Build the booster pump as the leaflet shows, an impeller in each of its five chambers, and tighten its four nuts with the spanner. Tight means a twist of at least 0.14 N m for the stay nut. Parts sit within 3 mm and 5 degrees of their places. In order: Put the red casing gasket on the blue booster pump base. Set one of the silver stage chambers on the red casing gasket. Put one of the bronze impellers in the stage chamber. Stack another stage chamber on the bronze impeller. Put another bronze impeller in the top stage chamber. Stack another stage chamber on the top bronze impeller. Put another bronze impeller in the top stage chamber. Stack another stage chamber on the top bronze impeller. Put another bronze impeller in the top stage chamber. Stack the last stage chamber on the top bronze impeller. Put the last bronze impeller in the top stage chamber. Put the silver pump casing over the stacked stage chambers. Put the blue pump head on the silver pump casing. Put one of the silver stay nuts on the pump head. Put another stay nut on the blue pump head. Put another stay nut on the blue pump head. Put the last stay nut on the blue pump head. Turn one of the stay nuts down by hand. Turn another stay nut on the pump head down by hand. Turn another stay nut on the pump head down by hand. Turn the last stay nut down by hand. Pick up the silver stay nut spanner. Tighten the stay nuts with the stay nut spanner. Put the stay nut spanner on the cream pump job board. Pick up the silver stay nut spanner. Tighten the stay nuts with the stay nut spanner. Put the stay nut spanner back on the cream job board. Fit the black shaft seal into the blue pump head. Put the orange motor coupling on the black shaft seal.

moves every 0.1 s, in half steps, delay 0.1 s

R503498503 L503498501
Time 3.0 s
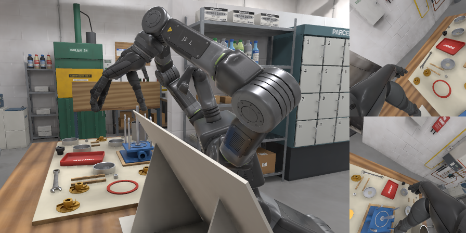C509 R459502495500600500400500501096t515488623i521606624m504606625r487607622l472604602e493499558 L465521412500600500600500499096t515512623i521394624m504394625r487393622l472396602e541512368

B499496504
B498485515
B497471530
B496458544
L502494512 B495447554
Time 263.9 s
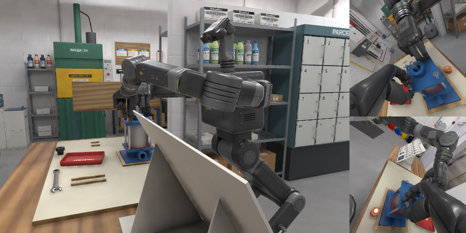C509 R470541513501600490512490401011t515533623i524560625m506559625r490541558l478541553e462523614 L458540485495600508555509417015t515468625i524438626m506438625r490459566l479461559e531509413

R499500498500412500500t500498501m500501501r500500502l501499502 L503496503501412502500t500498500i500501500
R500498500501408502500t500496501i500495500m500496501r500499508l501498507 L504498505501410502500t500493500i500506500m500505501e484486514
R500498500500402500500 L502498506501402502500m500505501e453514529
R499498498500406500500i500495500m500495500 L499498504503406501500t500493500i499506500m500505500
R499500498500438500500t500501500i500499500m500498499 L499496503501438502500t500497499i499502499m500503498
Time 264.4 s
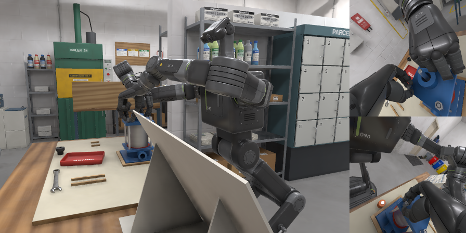C509 R470541513508599494578490439012t515531624i524557626m506557626r490540564l479539558e459529595 L458541485490599502597510479008t515464625i525441626m506440626r490459566l479461559e532502414

R501498502501486502500t501506499i499497499m500498498r500501500l500500499 L501496502500484500500t501492497i499503499m500504497r500500499l500500499
R501498504501542502500t501510498i498495498m500496498r500500497l500500497 L502498499497538499500t502487495i499504498m500504497r500500497l500500497
R503498503501580502500t501511497i498494497m500495497l501500497 L502498499499580498500t502489496m500503499e547506464
R504498505500598500500i499493498m500494498r500500497 L501498497500598500500r500500497e549500466
R506498504498598501500r500500497l501501498 L501496497501596502500t501490497i499506498r500500497l501499498
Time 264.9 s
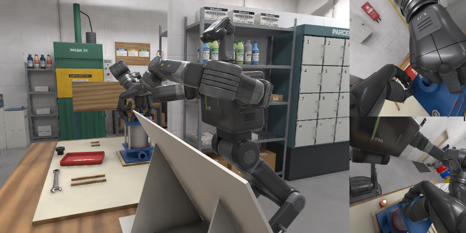C509 R470541513508600494579490440007t515534624i523556626m506555625r490540563l479539557e459530594 L458541485491600502598510480005t515462625i524442626m506442625r490460563l479461557e531503415

R506498504497594499500l500500498 L499496498503592501500t501489496m499504498l501499498
R505498502498594501500t502509498r500500497l500500498 L499496498502594499500i498507497m499505498r500500497l500499498
R507498502500596500500i498495498r500500497l500500498 L500496500500594500500t501489496r500500497l500500498
R507498502500600500500 L500496500501598502500i498508497l500500498
R509500501498604501500t503510497r500501498l500501498e499480503 L500496500501604502500r500499497l500499498
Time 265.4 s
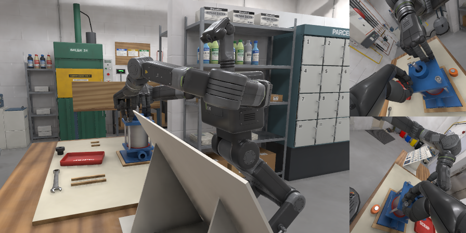C509 R470541513501600491513491401006t514534624i524555626m507554625r490540560l479540554e462527612 L458541485495600508555510417004t515462624i524442625m506443625r490460559l479460554e531510413

R508500499498608501500 L500496500500608500500
R510500499498612501500 L498496501500612500500
R509500497498618501500t503509498r499501499l500501499 L501496502500618500500i498507498r499499499l500499499e407490609
R509498495499594503500t501504499i500497499m500498499r500500499 L501496502500594500500t500495498i499503499m500502499
R507498495499550503500t500499500i500499500m500501500r500499500l500500501e489470446 L503496501500550500500t500499500i500499500m500499500r500500501l500500501
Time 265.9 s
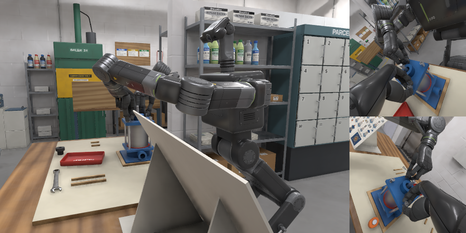C509 R470541513493600494430491430006t514535624i523556626m507554625r490541557l479541552e459520602 L457541485504599510467511406004t515462624i524443625m505443625r490458557l478458552e512514431

Ri500501500r500499501l500499501e497482486 L504496501498512501500t500501500r501501501l500501501
R506498498498500501500t500499500i500502500m500502500r500500501 L506496498498498501500i500498500m500498500
R504498499500468500500t500499500i500503500m500502500 L506498498498468501500t500501500i500497500m500497500
R503498501500424500500t500498500i500504500m500502500 L504500499498424501500t500502499i500496500m500496500e557504422
R501498504500396500500m500502499 L506500498498394501500
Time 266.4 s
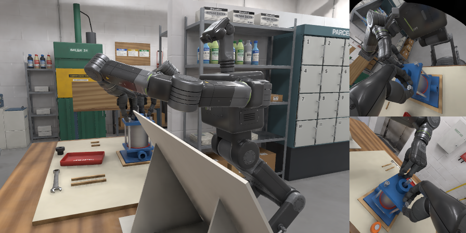C509 R470541513492599494420490441011t514532624i524558626m507558626r490540558l478540553e458516597 L457540485505599510453511412009t515465625i524441625m505441625r491459557l478459552e509514436

R499498504497390499500t500498500 L506498500500388500500t500502500i500499500m500499500
R499498503497394499500 L506496500503392501500t500502500r499501502l500500502
R498496501496398499500t500500499 L504496501503398501500m501500500r499499504l501503503e578470438
R497496499497404499500t500502500m500499500 L504498501501402502500r499500505l501502504
R496498499497408499500i500502500m500502500r500500502l500500502e492532465 L505498502501406502500r500500503l501501503e552442473
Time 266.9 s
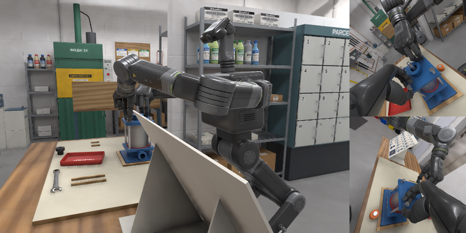C509 R470541513499600491493491401015t514530624i524561626m507560625r490540558l478540553e463525613 L458540485497600509537509408014t515468624i524438625m506438625r490460559l478460554e528512416

R498498501498408501500t501501501i500501500r500500504l500500503 L504498505501410502500r500500502l500500502
R498498501498410501500l500500503 L504496505501412502500r500500502l500500502
R500498500500410500500t501503501i500494500m500496501r500500506l501499505e490508455 L504498505501410502500t500497500i499504500m500504500r500500504l500500503e493476511
R499498498500404500500t500505500e486500407 L504498505501404502500t500496500i499505500m500505500e463510522
R499496498501402502500t500505500i500493500m500495500 L501498504501402502500i500505500m500505500
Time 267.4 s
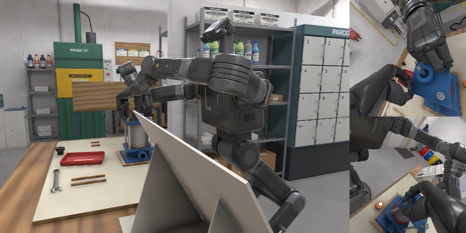C509 R470541513507599492564489424014t515532625i524561626m507561625r491540563l478540557e460530601 L458541485491600503591509459014t515467624i524439625m506439625r490459564l478461558e535500413

R501498496500428500500t500502499m499498499 L499498503501428502500t500497501i500500499m500500499
R502498499501470502500t500506498i499496498m499498498 L501496502t500501500i500501499m500501499
R503500501501526502500t500510497i498494497m499496498r499500497l500500498 L503498501500522500500t501496498i499502499m500502499r500500499l500500499
R503500503501570502500t501513496i498493497m500495498 L504500499499570498500t501492497i499505499m500505499r500500497l501500497e539518467
R503500503500594500500t502511497i499494498m500497499r500500497l501500497 L503498497499596498500t501494498i499504500m500504499e549508464
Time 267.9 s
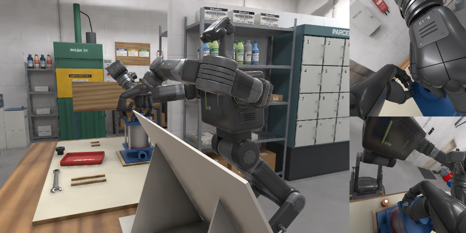C509 R470541513509599495589490456007t515535624i524557626m506557625r490540565l479539559e459529589 L458540486489599500599511500009t515465624i524442625m506441625r490459566l478461560e528501417

R505498502500596500500t502508498i499495498r500500497 L501496497500598500500t500494498m500504498r500500497
R505498502500594500500t503509497i499494498l501501498e517488583 L501496497503594501500t500493498i499505499m499505498r500500497l501500497
R507498502500592500500t503510497m500497499r500500497l500500498 L501498497503592501500t500492498i499505498
R506498500498594501500t503509497i499495498r500500497l500500498 L501498497503594501500t500491498i499505498m500506498r500500497
R506498500498596501500t503511497i498494498l500500498 L499498498500598500500r500500497l500500498
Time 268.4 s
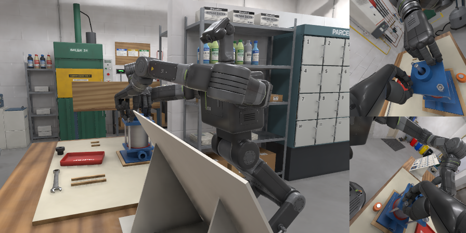C509 R470541513503600491532491406006t514536624i524557626m506556625r490540561l479540555e462528609 L458540485493600507570510430006t516463624i524443626m506442625r490460561l479461555e534507412

R508500499500600500500m500496498r500501497l500501498e501480508 L499498498500602500500t499492497l500500498e436532546
R508500497500604500500l500501498e489478476 L499498498500606500500r500499497
R507500495500610500500l500501498e479472442 L499498498501612502500m499506497l500499498
R507500495500618500500t506512496r500501499 L499498498501618502500
R506498494500606500500t506507498i500496499m500498499 L500498500500604500500t500495498i500503499m500504498l500499500
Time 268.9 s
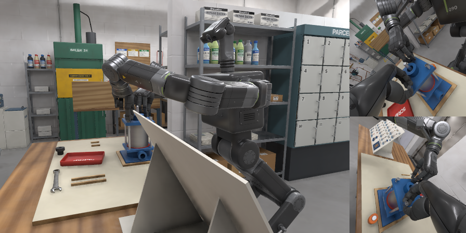C509 R470541513495600492450490414006t510536624i523557625m506556624r490541557l478541552e461522609 L457541485501599510492510401006t515463624i524443625m506442625r490459558l479461552e518514424

R507496495499564503500t504500500i500499500m500500501r500500501l500500501e487466428 L502498499500562500500t500499500i500501500m501500500r500500501l500501501
R507496495t505498501i500501500m500502501r500499501e496478472 Lt500501500i500499500m501498501l500501501
R507496495502502499500t506497501i500503500m500503501e499486498 L505496496498500501500t500501500i499498500m500497501
R507498495502480499500t506496501i500503500m500504500 L504498499498480501500t500502500i499497500m500497500
R502500499502438499500t502497500i500503500m500503499 L503498497498438501500t500502500i500497500e544502438
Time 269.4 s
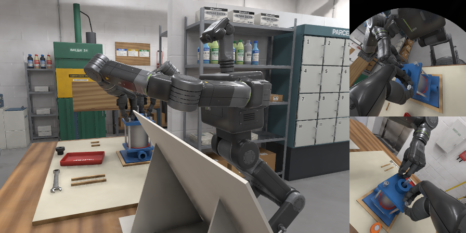C509 R470541513491599494416489446008t510534624i524557626m506557625r490541558l478541552e458516596 L457540485506599510448511415009t516465624i524442626m507440626r490459558l478461553e508513437

R499500504502402499500t502497500i500503500m500503499 L504500499498402501500m500498499
R498498505500390500500 L506498498500388500500r500501500l501500501e590498400
R497498503498392501500t500498500m500501500 L507496502503392501500t500499500i500499500
R496498501497398499500i500501500r500500501l500499501 L504496501503398501500t499500500r500501502l500500501e579468436
R496498501497402499500t501500500m500501501r500500502l500500502 L505498502503400501500t500501500r500500503l500500503
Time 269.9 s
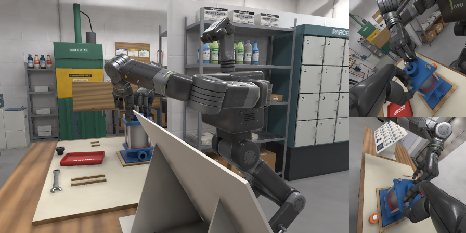C509 R471541513498600491480491402016t513530624i524561626m506560624r490541558l478541552e463524614 L458540485498600509524510404014t516467624i524439626m507438625r491460558l479461553e527511416

R496498499497406499500t500501500e494536470 L505498502501406502500r500500504l500500503
R498498501498410501500t501501500r500500503l501500502 L505498502501408502500r500501503l501501503
R500498500500412500500t501501500r500500504l500500502 L503496503501412502500r500500502l500500502
R500498500500412500500t502502500i500497500m500498500r500500506l501498505 L504496505501412502500t500499500i500504499m500502500r499500504l500500503
R499498498500406500500t502504500i500494500m500496500e490506448 L505498507500408500500t500497500i500506499m500505500e473494518
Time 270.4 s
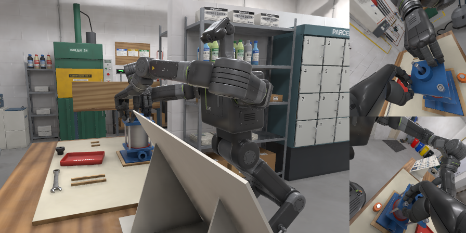C509 R470541513505599491547490412016t513531624i524562626m506562625r490540561l478540555e461529606 L458541485492600505581510443015t515468624i524438626m507438625r491460563l479462557e535501412

R497498499500400500500m500496500e487498398 L502496506500400500500i500505500e444522533
R499498498501416502500t500504500i500494499m500495500 L499496504501416502500t500497500i500499500m500505500
Rt500503501i500499500m501500500 L501496502501454502500t500497501m499500500
R503498501501510502500t499501500i499497499m500500499 L502498499500508500500t500501500i500501500m500501499
R503500503501560502500t499505498i499495498m500498498r500500499l500501499 L504498499499558498500t500495498i499505499m500502498r500500499e538506470
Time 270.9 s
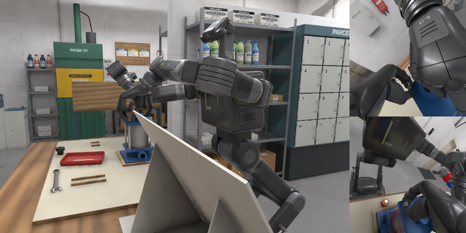C509 R470541513510599496592489461008t516534625i524558626m506557626r490540566l479539559e458529587 L458540485489599500599511505010t515466624i524441625m506442626r490460566l479461559e527501418

R503500503500590500500t500510496i498493498m499495498r500500497l501500497 L503500497500590500500t500492497i499507499m500505498r500500497l501500498e553494464
R503500503500596500500t501511496 L501498497501596502500t500491497i499506498
R505498502500592500500i499494498m500495499r500500497l501500497 L501496497501592502500i499506498m499506498r500500497l501499497
R504498501500588500500i499493498r500500497l500500497 L501498497503590501500r500500497
R504498501498590501500t503509497 L499498496502592499500l501500497
